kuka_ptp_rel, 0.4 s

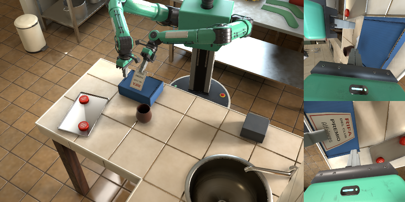R joints -46 137 48 87 115 -79 -45, 655 -347 151, 14 -4 -99, 97 -22 14, 0. L joints 117 -13 -102 83 -121 73 4, 608 -264 163, 82 -18 -54, -53 12 -84, 0. Torso joints 544. Base. Camera 1840 201 1404, -62 -21 -75, -29 96 -2

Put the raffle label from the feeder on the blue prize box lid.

R: PTP_REL {A1 -1.10, A2 1.31, A3 0.09, A4 0.47, A5 -0.05, A6 1.40, A7 1.56}
L: PTP_REL {A1 -2.21, A2 -0.85, A3 -2.10, A4 1.94, A5 -2.85, A6 -0.18, A7 3.57}
L: GRIP(0.0)
